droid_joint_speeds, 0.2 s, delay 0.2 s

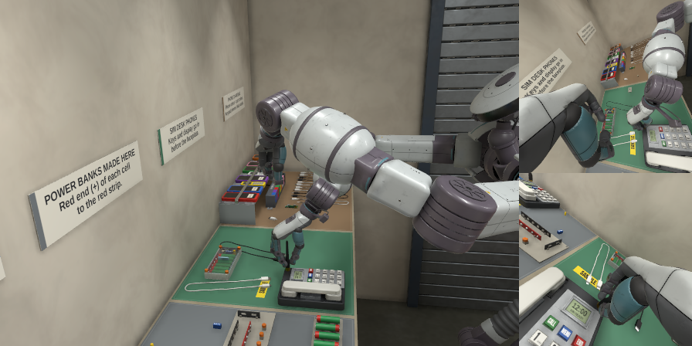R joints 117 19 -95 96 52 -74 78, 780 127 69, -1 0 -100, 99 12 -1, 5, tips 21 44 153, 34 69 154, 9 70 154. L joints 133 50 -81 82 112 -78 -25, 800 246 383, 0 0 -100, -50 87 0, 10, tips 24 -37 133, 26 -80 136, 9 -55 93. Torso joints 415. Base. Camera 599 1330 773, 20 -93 -31, -98 -20 -4

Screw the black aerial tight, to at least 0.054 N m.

[0.02, -0.22, -0.02, -0.24, 0.16, -0.53, 0.77, 1.00, 0.000, 0.000, 0.000, 0.000, 0.000, 0.000, 0.000, 0.000, 0.000, 0.00, -0.01, 0.00, 0.01, -0.01, 0.00, 0.01, 0.92, 0.000, 0.000, 0.000, 0.000, 0.000, 0.000, 0.000, 0.000, 0.000, 0.001, 0.000, 0.000, 0.00]
